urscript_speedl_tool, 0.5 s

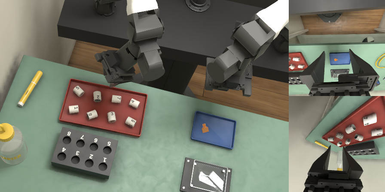R 44 1029 549, -58 79 -22, 46 9 -88, 37. L 367 1001 571, 2 100 -5, 99 -3 -12, 75. Camera 1120, 12 89 44, 99 -14 0

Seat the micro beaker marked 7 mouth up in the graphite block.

speedl(in_tool([0.061, 0.078, 0.004, 0.25, -0.36, 0.50]), a=5) # right
rq_move(139) # right
speedl(in_tool([0.000, 0.000, 0.000, 0.00, 0.00, 0.00]), a=5) # left
rq_move(0) # left
